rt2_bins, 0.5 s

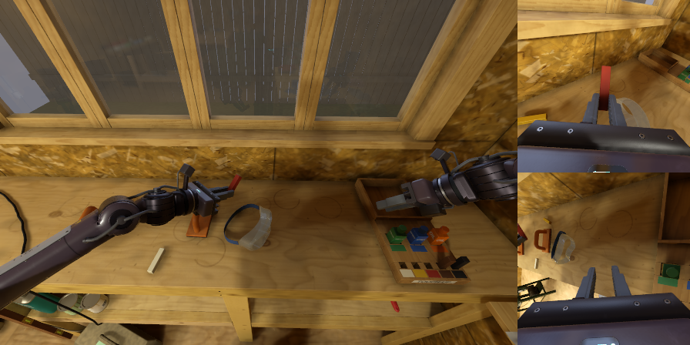R 468 -339 1213, 32 49 -81, 15 -87 -47, 27. L 554 95 1173, 62 -65 -44, -69 -71 9, 15. Base. Head 0 43. Camera 138 -1 1646, 73 0 -68, 0 -100 0

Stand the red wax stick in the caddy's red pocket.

0 142 162 142 150 124 134 186 112 37 132 125 98 73 226 128 128 128 128 128
